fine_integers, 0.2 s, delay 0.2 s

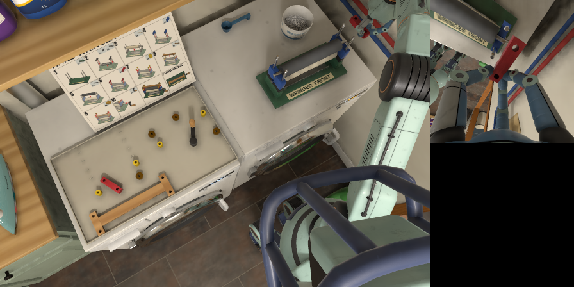R 440 -433 231, 0 0 -100, -5 -100 0, 10, tips 0 -25 146, 5 5 145, -5 5 144. Base. Camera 129 319 1125, 25 -15 -96, -51 -86 0
44025,-43342,23128,31359,-841,-42,986,0,-2515,14580,463,468,14491,-535,459,14449,0,0,0

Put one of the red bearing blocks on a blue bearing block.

45367,-41772,22585,31516,-566,84,1793,0,31,13321,-2233,-1350,12068,2129,-1265,12124,1,-12,0
